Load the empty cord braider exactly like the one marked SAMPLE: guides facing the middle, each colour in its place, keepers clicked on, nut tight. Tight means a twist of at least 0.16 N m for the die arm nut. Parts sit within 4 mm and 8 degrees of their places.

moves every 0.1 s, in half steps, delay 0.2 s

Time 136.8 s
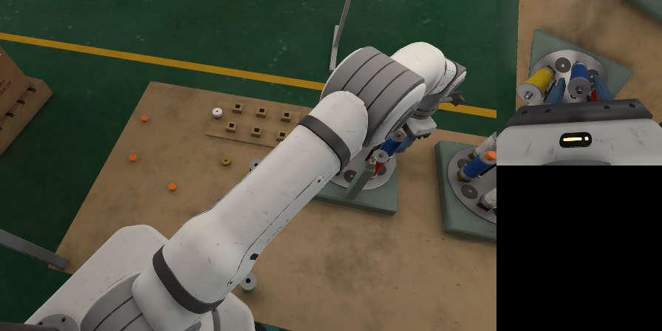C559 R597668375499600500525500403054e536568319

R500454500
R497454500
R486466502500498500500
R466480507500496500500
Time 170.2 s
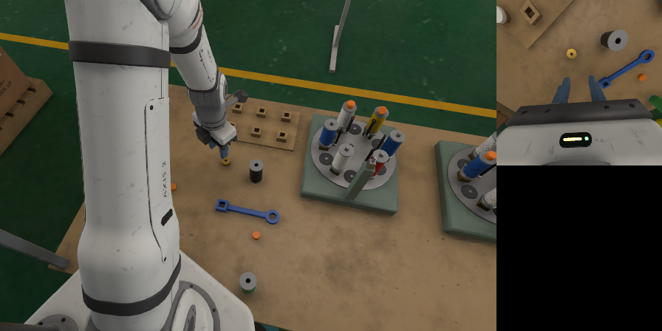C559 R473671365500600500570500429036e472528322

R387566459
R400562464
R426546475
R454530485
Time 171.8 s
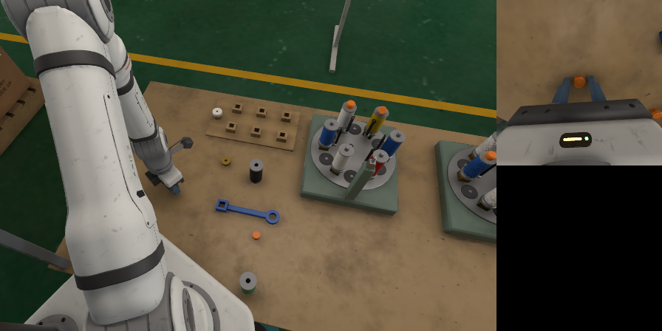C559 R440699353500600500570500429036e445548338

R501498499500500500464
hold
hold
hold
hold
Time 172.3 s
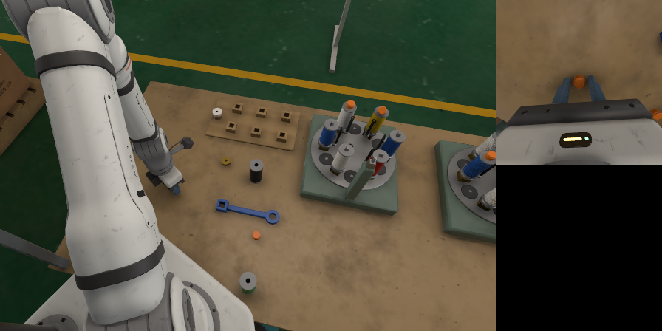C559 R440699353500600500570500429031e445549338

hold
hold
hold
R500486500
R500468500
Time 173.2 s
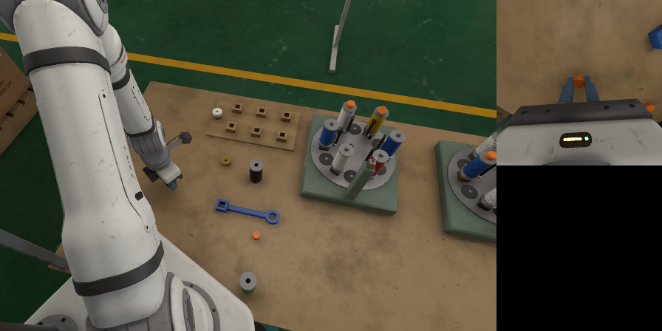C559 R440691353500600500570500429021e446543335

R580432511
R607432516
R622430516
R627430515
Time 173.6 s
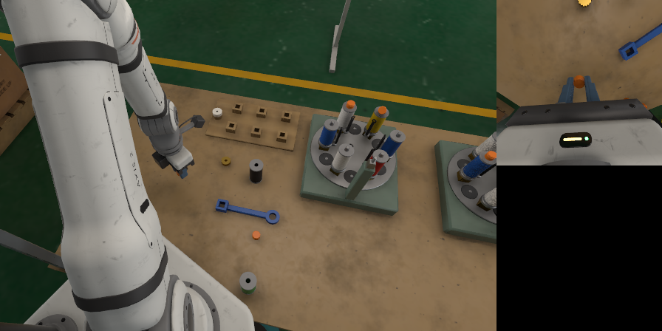C559 R453676355499600500570500429021e456531325

R628432516
R627432517
R628432519
R629434518
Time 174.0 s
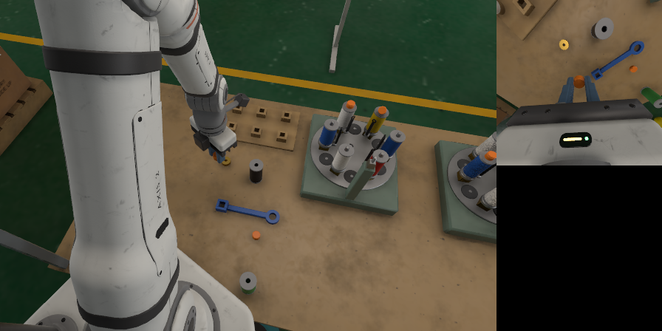C559 R480661358499600500570501429021e473522314

R629450518
R628470519
R628488519
R628498519
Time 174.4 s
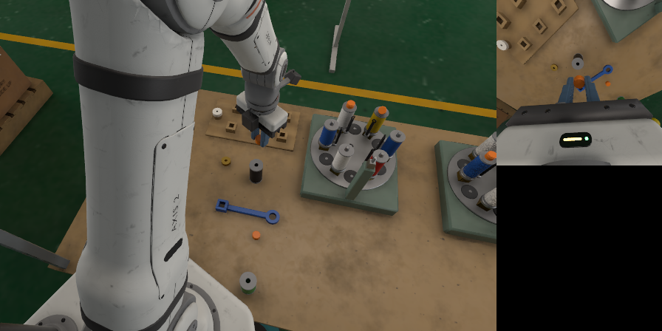C559 R507649362499600500570501429021e484519306

R629500518
R628500519
R627502517
R627502517
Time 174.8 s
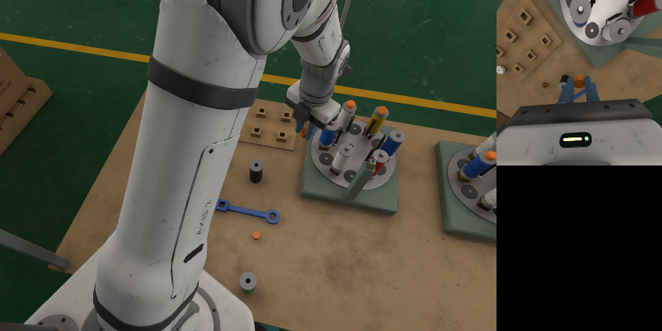C559 R535648366499600500570501429021e497524308

R628502519
R628502519
R627504517
R625508516
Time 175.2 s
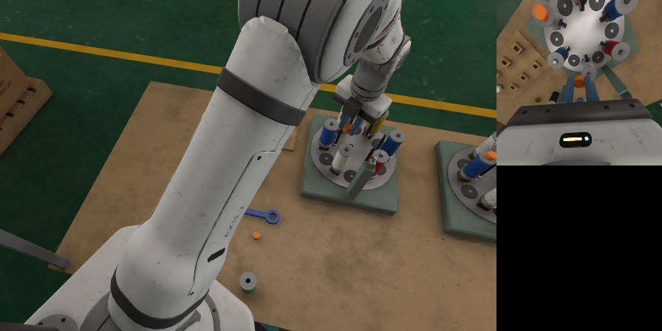C559 R562648370499600500570501429021e512534312

R618522517
R605534515
R576534512
R548526508
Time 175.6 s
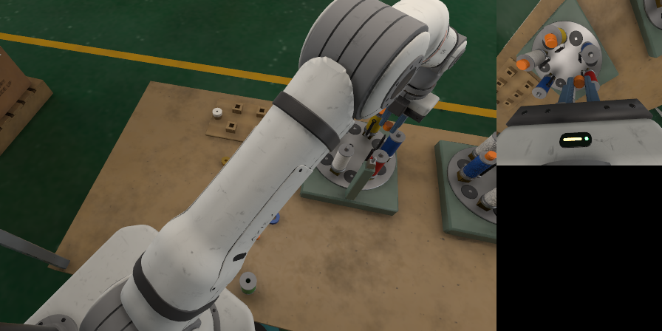C559 R588651373499600500570501429021e526549315

R520512504
R506504500
hold
hold
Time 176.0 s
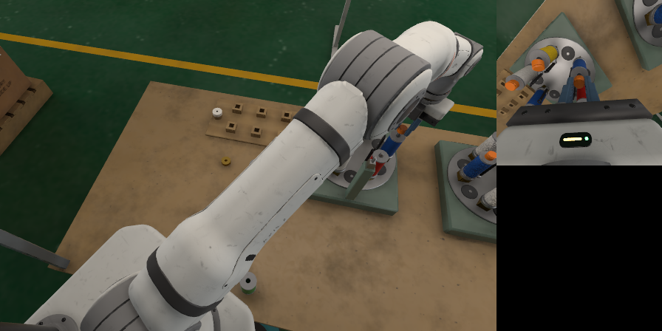C559 R597656375499600500570500429021e534561317

R499504501
R500506500
R500510500
R500514500
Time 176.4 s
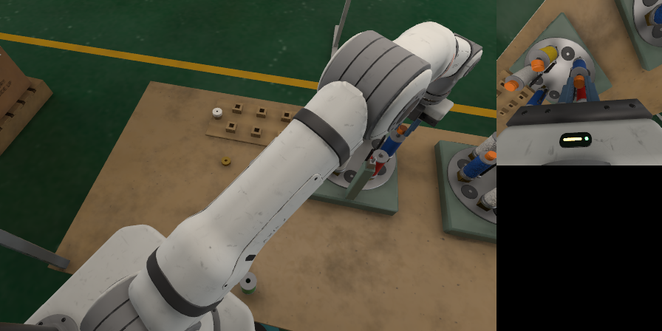C559 R597656375500600500570500429021e534561317

R500520500
R500524500
R500518500
R499508499
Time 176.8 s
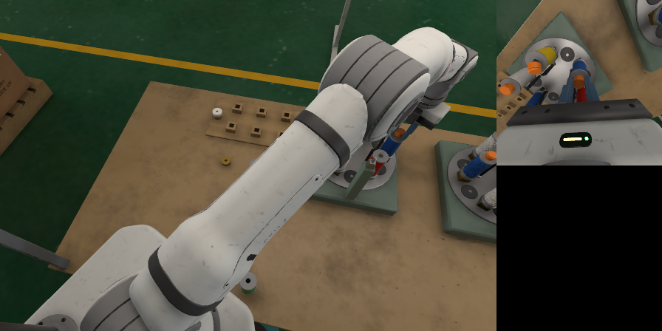C559 R597660375500600500570500429021e534563318

R497496500
R499488501
R500486500
hold
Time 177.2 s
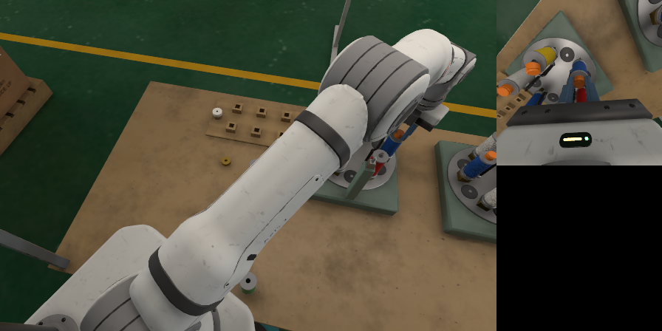C559 R597660375500600500570500429021e534563318

hold
hold
R500504500
R500510500500500500515
R500508500
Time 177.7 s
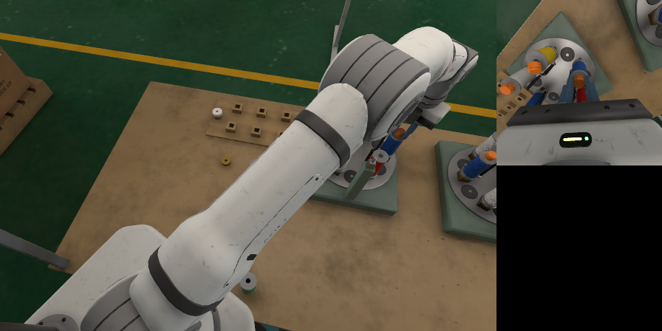C559 R597659375500600500570500429021e534562318

hold
hold
hold
hold
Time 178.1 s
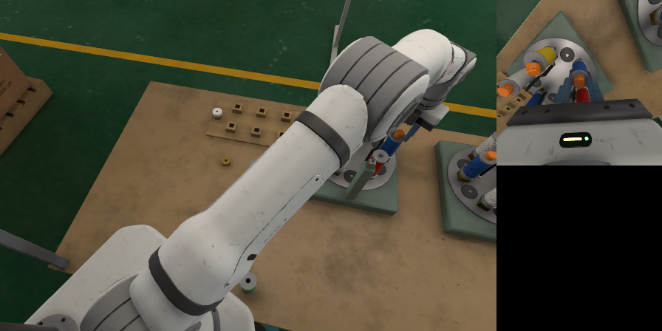C559 R597661375500600500570500429035e535563318

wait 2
R499472499
R499442499
R500416500
R500408500
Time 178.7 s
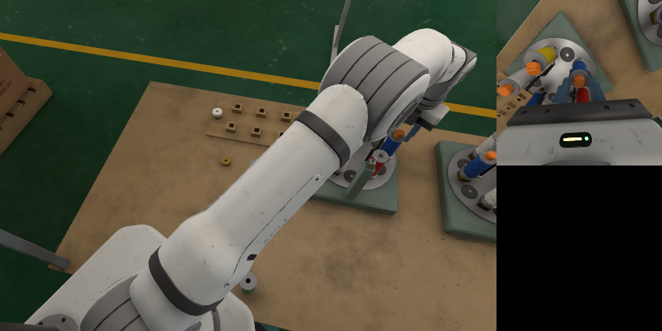C559 R597660375499600500570500429036e534562318

R500428500
R499458499
R500482500
hold
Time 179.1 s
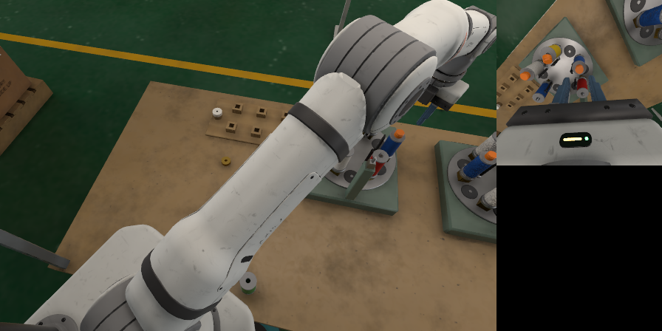C559 R597641375500600500570500429036e531555315

hold
hold
B499500500
B492500500
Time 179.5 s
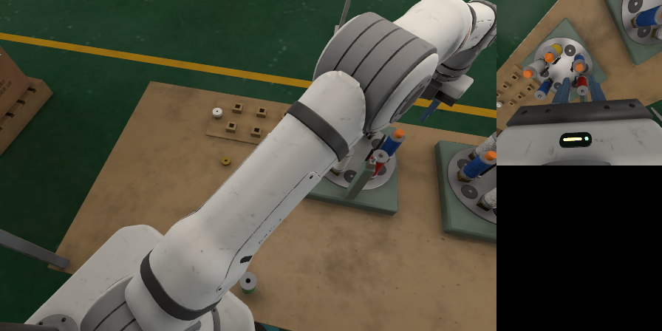C559 R597639375500600500570500429036e531554315

B480500500
B468500500
B458500500
B452500500
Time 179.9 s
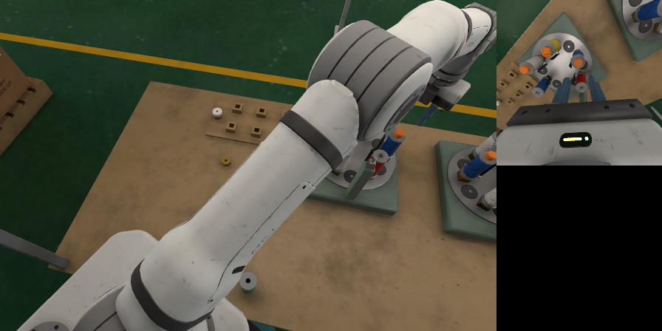C559 R594640370499600500570500429036e529554312

B450500500
B454500500
B462500500
R501502501 B474500500
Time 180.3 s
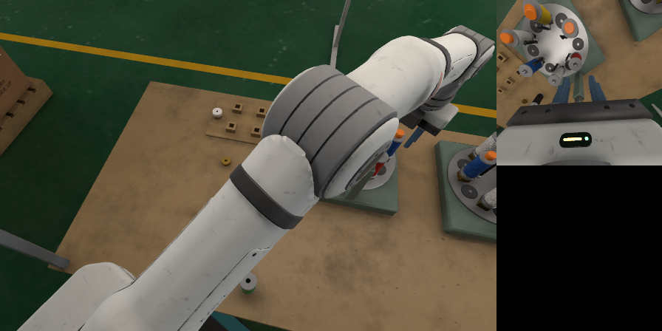C559 R581639354500600500570500429036e517554296

hold
hold
hold
hold
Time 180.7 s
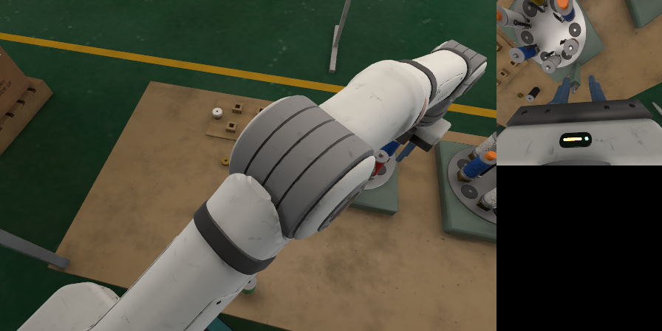C559 R576639347500600500570500429036e510554287

hold
hold
hold
hold
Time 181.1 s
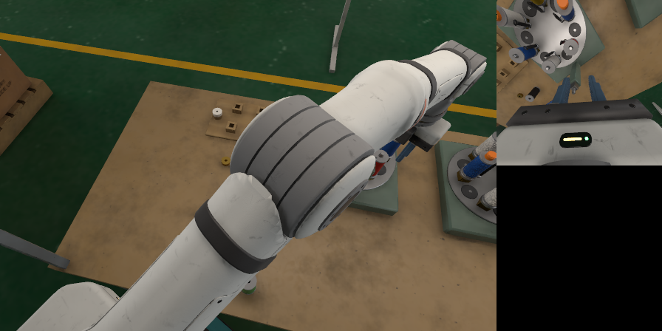C559 R576639347500600500570500429036e510554287

hold
R499486499
R494472497
R476464492
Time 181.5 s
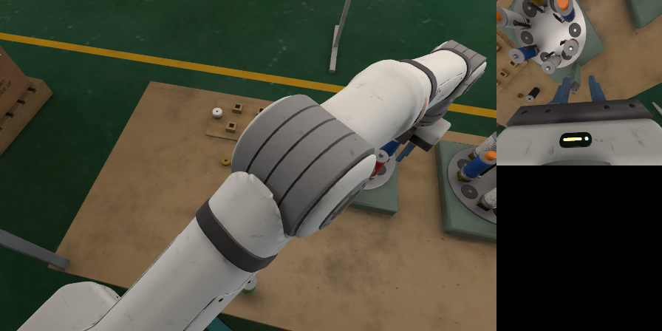C559 R576639347500600500570500429036e510554287

R453468484
R423482472
R400498464
R384516459
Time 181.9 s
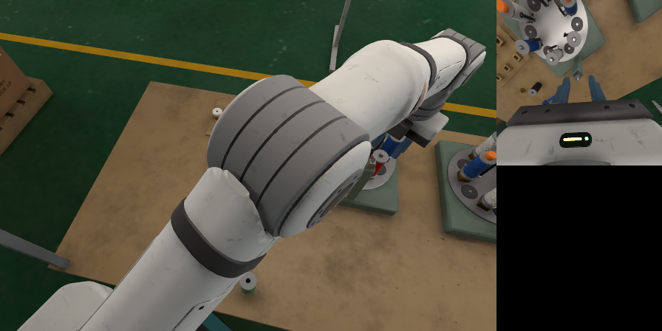C559 R569633344500600500570500429036e506547285

R380532457
R380550457
R380564457
R379568456
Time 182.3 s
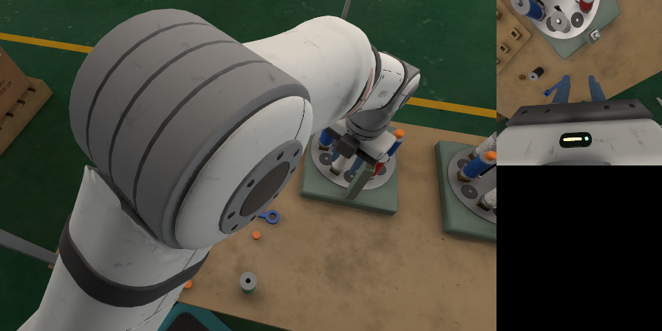C559 R545638335500600500570500429036e492531278

R379568456
R379568456
R380570457
R380568457
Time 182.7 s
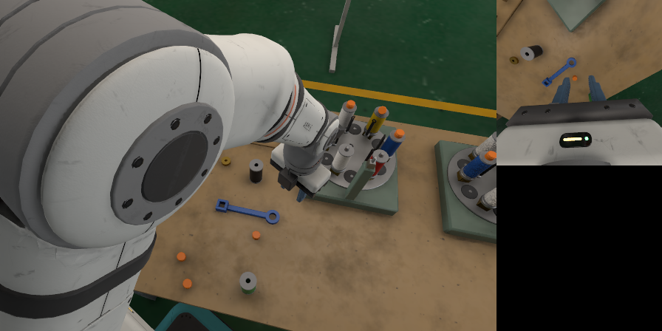C559 R519652326500600500570500429036e482524277

R379568456
R379568456
R382568456
R382568456
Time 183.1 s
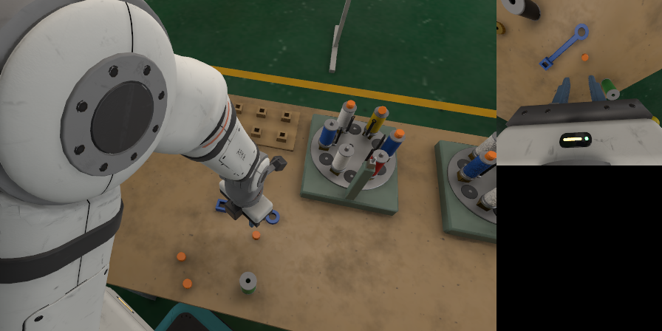C559 R493667316500600500570500429036e475524281

R380568457
R387566459
R400560464
R428546474
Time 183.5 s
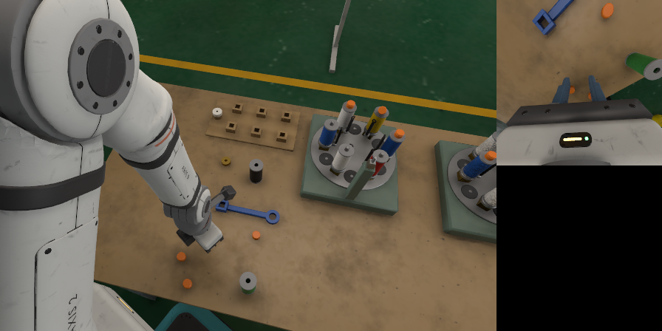C559 R467682307500600500570500429036e466530293

R454530485
R480514493
hold
hold
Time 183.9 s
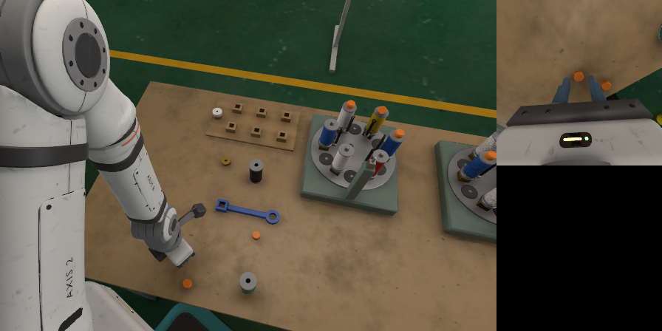C559 R453691302500600500570499429036e455539305

R500520500
R500540500
R500540500
R500528500
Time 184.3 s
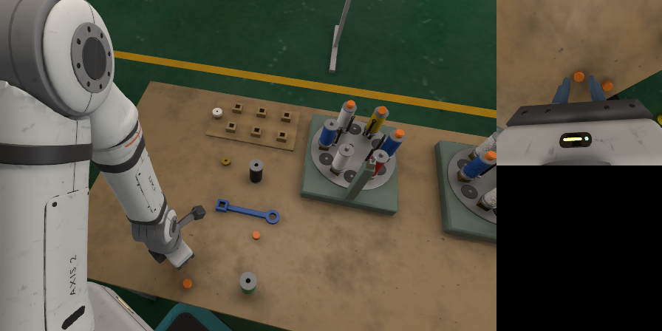C559 R453693302500600500570500429036e454541307

R500514497
hold
hold
R500498500500500500464
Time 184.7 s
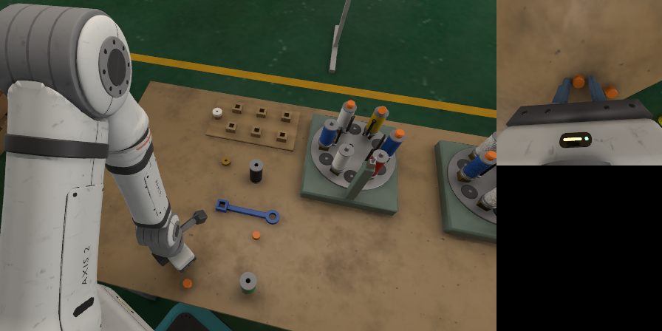C559 R453699302500600500570500429036e455548312

hold
hold
hold
hold
hold
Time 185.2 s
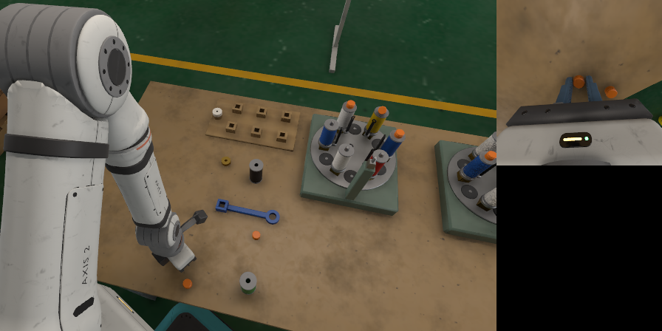C559 R453699302500600500570500429026e455548312

hold
hold
R500486500
R500468500
R500450500
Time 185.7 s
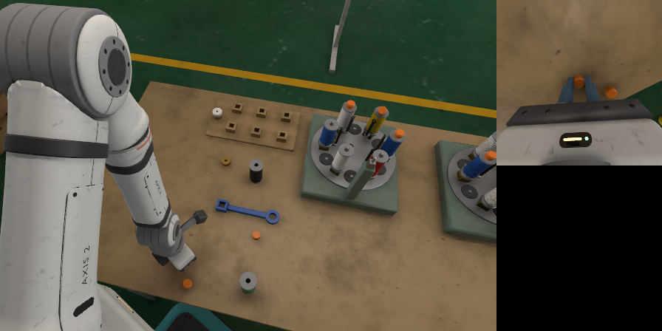C559 R453699302500600500570500429021e455548312

R504438502
R519432515
R538430530
R563430551
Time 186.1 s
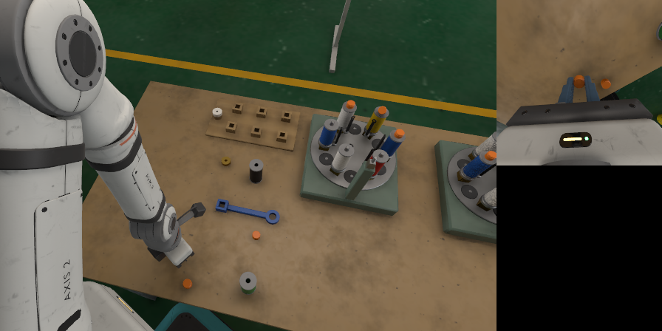C559 R454688302500600500570500429021e454538304

R583432568
R594432577
R598430578
R598430578
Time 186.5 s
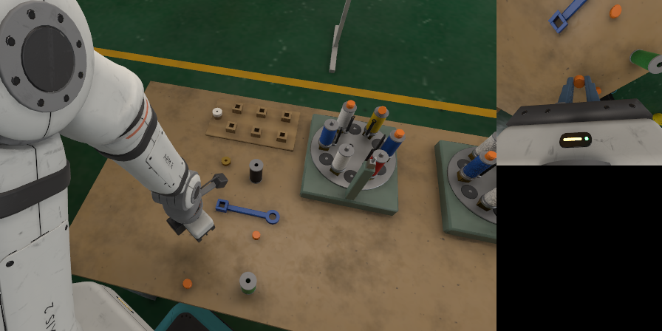C559 R469673314499600500570500429021e461526290

R599432580
R598432581
R598432581
R597436580
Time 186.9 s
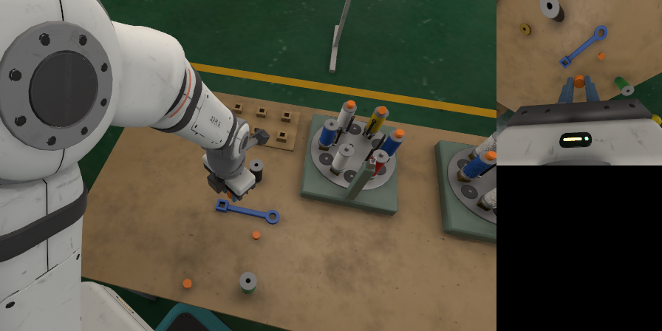C559 R490657332499600500570500429021e468523283

R598442578
R599462580
R598482581
R598496581
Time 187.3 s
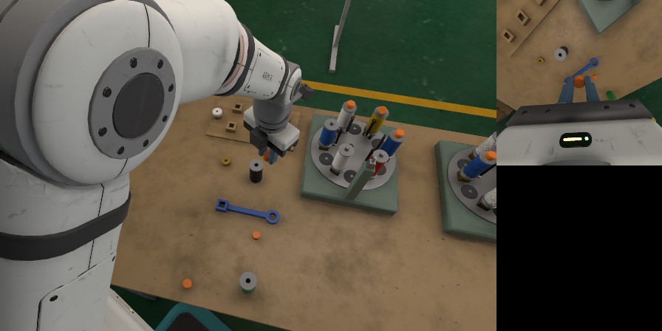C559 R511644349499600500570500429021e475526285

R598502581
R597514580
R597528580
R588544574
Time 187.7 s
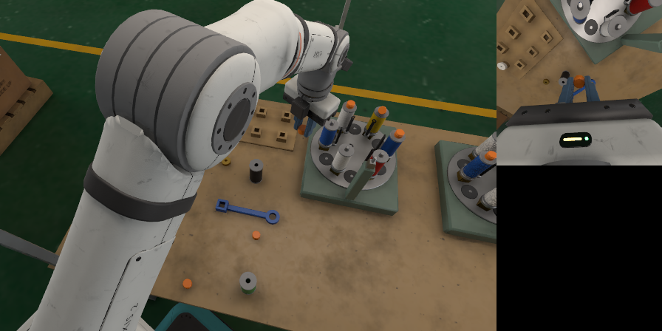C559 R532643366499600499570500429021e486541295

R579552566
R558546550
R538532533
R519516518
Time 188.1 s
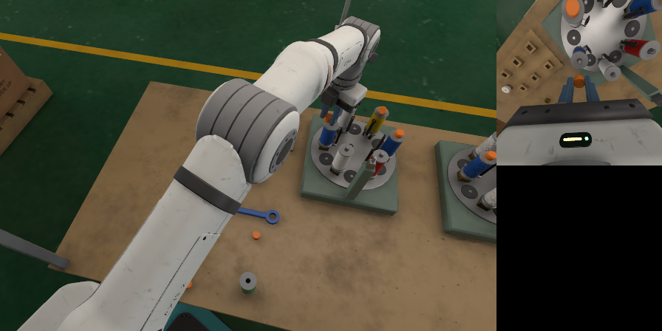C559 R550652381499600499570500429021e498567306

hold
hold
hold
hold
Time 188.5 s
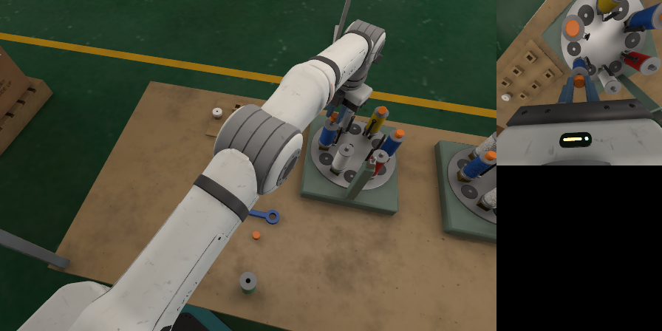C559 R554655384499600500570500429021e502581309

R499504499
R500508497
R500512497
R500518500
R500524500
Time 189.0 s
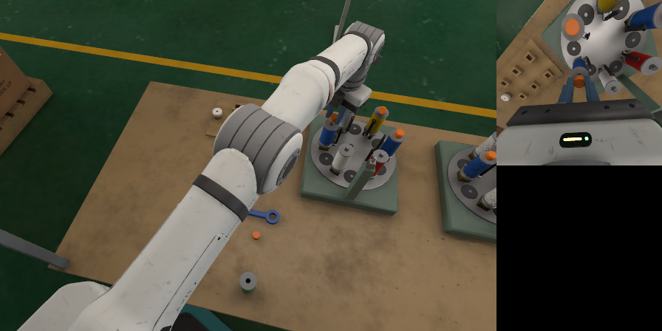C559 R554656384500600500570500429021e502581309

R500526500
R500516500
R500510500
R500500500
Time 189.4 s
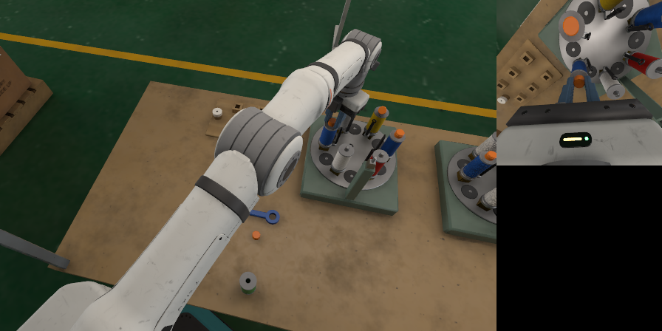C559 R554660384500600500570500429021e502583309

R500490500
hold
R499492499
hold
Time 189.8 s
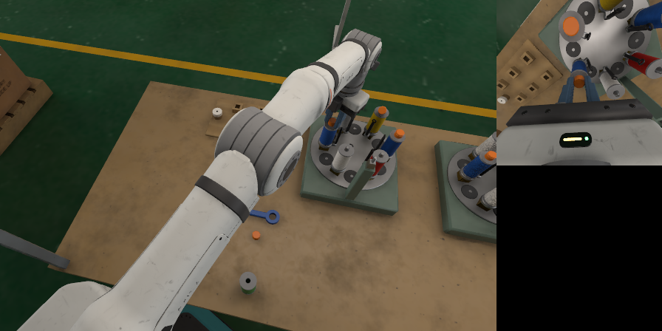C559 R554660384499600500570500429021e502583309

R500498500
R500498500
R500492500
R500488500
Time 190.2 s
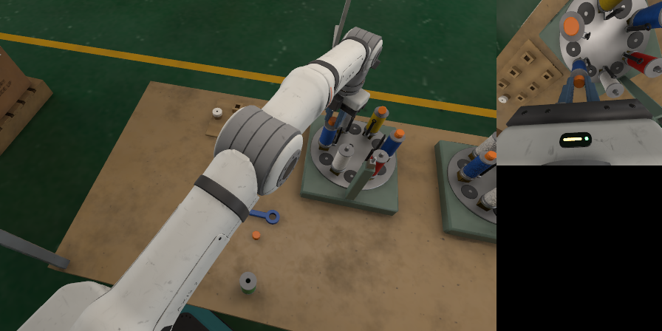C559 R554659384500600500570500429021e502582309

hold
hold
hold
R499494499
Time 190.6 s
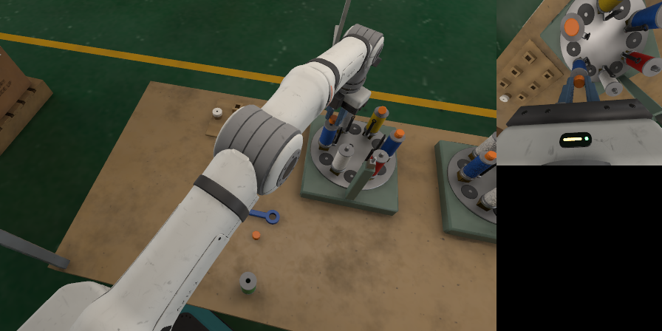C559 R554657384500600500570500429021e502582309

R499488499
R500488500
hold
R500500500
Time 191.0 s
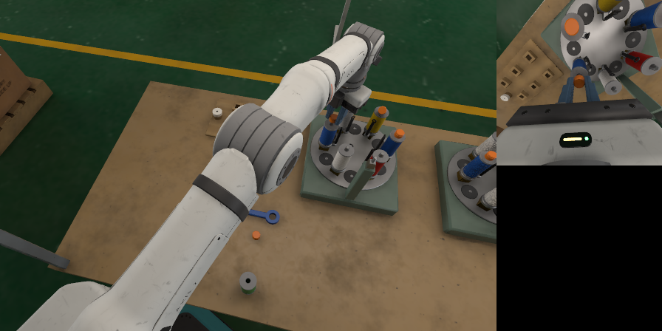C559 R554656384500600500570500429021e502581309

hold
hold
R500502500
R499506499
R499510499
